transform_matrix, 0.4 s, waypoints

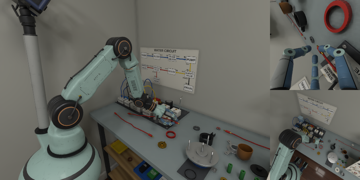R 525 -193 66, 50 -68 -54, 35 73 -59, 24, tips 0 -20 146, 17 10 146, -18 10 146. Base. Camera -154 -593 590, 62 69 -38, 73 -68 -5
matrix: -0.790 0.352 0.503 0.525 -0.107 0.728 -0.678 -0.193 -0.604 -0.588 -0.537 0.066; gripper: 0.024; thumb: 0.000 -0.020 0.146; index: 0.017 0.010 0.146; middle: -0.018 0.010 0.146
base: 0.000 0.000 0.000

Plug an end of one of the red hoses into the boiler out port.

matrix: -0.758 0.344 0.554 0.532 -0.116 0.765 -0.634 -0.185 -0.642 -0.544 -0.540 0.051; thumb: 0.000 -0.021 0.146
